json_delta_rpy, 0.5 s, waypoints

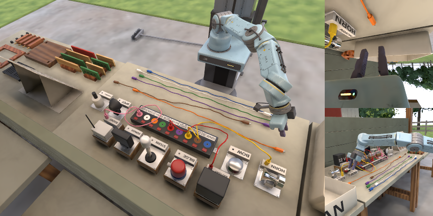R 692 475 118, 14 50 -85, -99 10 -10, 26. Camera 1246 317 768, -51 -38 -77, -51 86 -9

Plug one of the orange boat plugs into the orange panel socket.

{"arm": {"position": {"x": 15.9, "y": 15.8, "z": -105.3}, "rotation": {"roll": 2.0, "pitch": 0.0, "yaw": 0.5}}}
